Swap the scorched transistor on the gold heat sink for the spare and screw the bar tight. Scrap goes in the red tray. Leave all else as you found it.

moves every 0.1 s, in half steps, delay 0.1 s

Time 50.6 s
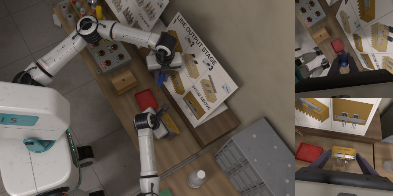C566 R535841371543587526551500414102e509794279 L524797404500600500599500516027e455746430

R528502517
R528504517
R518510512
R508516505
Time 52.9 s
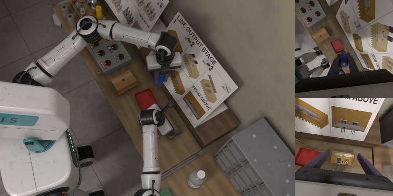C566 R540839374543586526551500414115e509792282 L524797404500600500599500516027e455746430

hold
R492498490501500497460
R481500479503500497460
R473502470502500495460
R469502465502500495500
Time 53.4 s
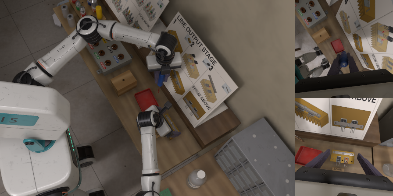C566 R538839372544586527551500414115e509793279 L524797404500600500599500516027e455746430

R467502464502500495460
R467504464504500494460
R474512472502500495460
R483516483499500498460
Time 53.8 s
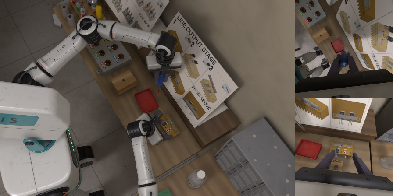C566 R531839364548582529551500414075e509796271 L524797404500600500599500516027e455746430

R491512493
R497504499500500500472
hold
R500500500
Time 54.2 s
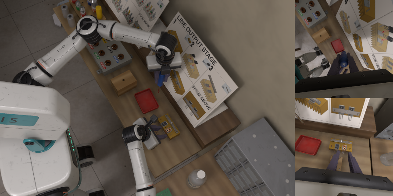C566 R528841361549582529551500414035e509797269 L524797404500600500599500516027e455746430

hold
hold
hold
hold
R505506502
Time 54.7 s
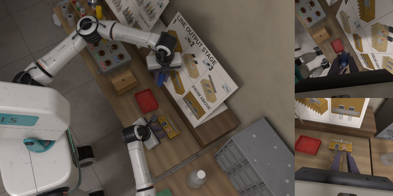C566 R528842361549582529551500414024e509797268 L524797404500600500599500516027e455746430

R508514505500502500500
R509516507
R508516505
R508516503
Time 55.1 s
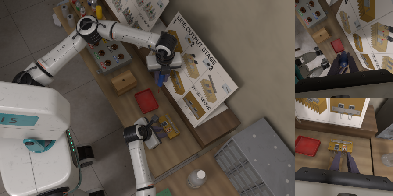C566 R530844362549582529551500414024e508798269 L524797404500600501599500516027e455746430

R508512503
R505506502
hold
hold
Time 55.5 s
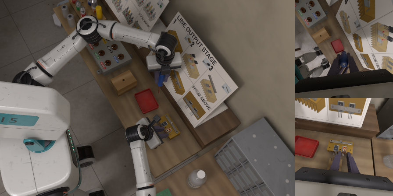C566 R531846363550582529551500414024e508799270 L524797404500600500599500516027e455746430

hold
hold
R500500500500500500496
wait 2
R500500500500500500496
hold
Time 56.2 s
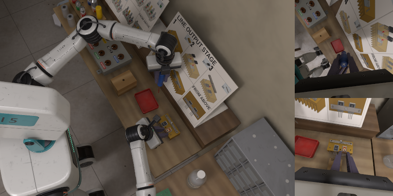C566 R531846363550582529551500414020e508799270 L524797404500600500599500516027e455746430

R500500500500500500496
hold
R500500500500500500497
hold
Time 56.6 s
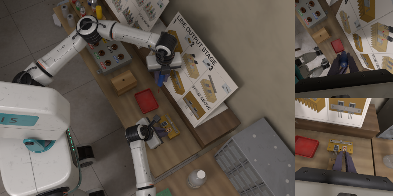C566 R531846363550582529551500414012e508799270 L524797404500600500599500516027e455746430

R500500500500500500497
R500496500
R500490500
R500484500
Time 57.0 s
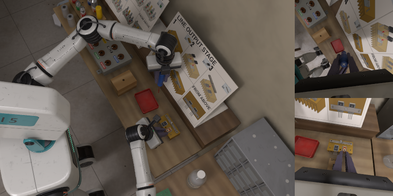C566 R531846363549582529551500414012e508799270 L524797404500600500599500516027e455746430

R500482500
R500486500
hold
hold
